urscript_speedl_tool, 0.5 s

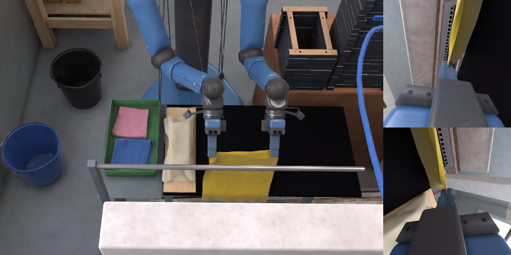R 86 1360 743, -1 64 -77, 0 -77 -64, 3. L 300 1359 744, -1 64 -76, 1 76 64, 2. Base. Camera 1542, 1 85 53, 100 -1 0

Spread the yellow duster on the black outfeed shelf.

speedl(in_tool([0.001, -0.129, -0.027, 0.20, -0.01, 0.01]), a=5) # right
rq_move(243) # right
speedl(in_tool([-0.001, 0.126, -0.027, -0.20, 0.00, 0.00]), a=5) # left
rq_move(242) # left
set_base([0.000, 0.000, 0.000])
